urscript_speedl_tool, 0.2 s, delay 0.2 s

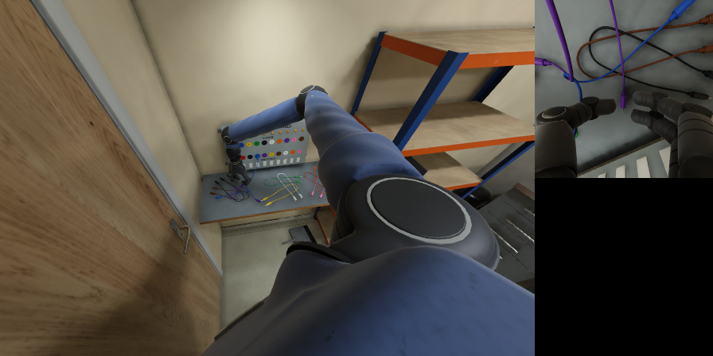R -175 861 775, 3 100 4, -89 1 46, 22, tips 0 -23 159, 15 22 160, -15 22 160. Base. Head -44 46. Camera 913, 0 73 69, 100 0 0

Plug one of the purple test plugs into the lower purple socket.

speedl(in_tool([0.001, 0.000, 0.003, 0.00, 0.00, 0.00]), a=5)
rq_move(217)
set_thumb([0.000, 0.000, 0.000])
set_index([0.000, 0.000, 0.000])
set_middle([0.000, 0.000, 0.000])
set_base([0.000, 0.000, 0.00])
set_head([0.00, 0.00])
